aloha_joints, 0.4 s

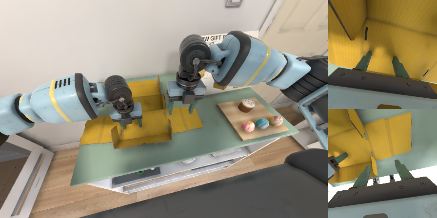R joints 119 37 -80 112 -85 96 -101, 456 -134 121, -4 5 -100, -8 -100 -5, 69. L joints 116 23 -94 97 -96 84 -108, 501 67 15, 1 0 -100, -5 -100 0, 59. Torso joints 356. Base. Head -12 50. Camera 206 -16 452, 63 -13 -77, -21 -98 0
[2.017, 0.398, -1.647, 1.693, -1.675, 1.469, -1.884, 0.54, 2.073, 0.650, -1.402, 1.948, -1.483, 1.678, -1.762, 0.63, 0.356, 0.000, 0.000, 0.000, -0.210, 0.872]

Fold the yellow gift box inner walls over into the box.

[2.006, 0.320, -1.657, 1.641, -1.681, 1.459, -1.861, 0.54, 2.046, 0.841, -1.373, 1.955, -1.511, 1.672, -1.952, 0.80, 0.357, 0.000, 0.000, 0.000, -0.212, 0.871]
